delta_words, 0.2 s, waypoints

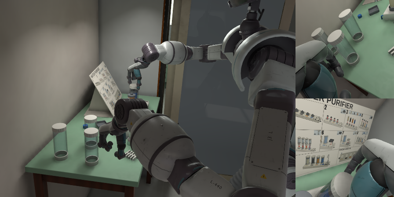R -59 462 1491, 1 100 0, -63 1 78, 38, tips 21 18 153, 22 96 155, 9 56 78. L -106 529 809, 0 100 0, 74 0 -67, 18, tips 24 -31 133, 25 -86 136, 9 -54 93. Base. Camera 663, 2 34 94, 100 -6 0

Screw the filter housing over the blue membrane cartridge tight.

R right 1 up 1 away 1 tipnear 1 ccw 26 tipleft 1 open 4t499497500i499502500m500499501 L right 0 tipaway 0 close 1t500500500i500501499m500499499 B500500500
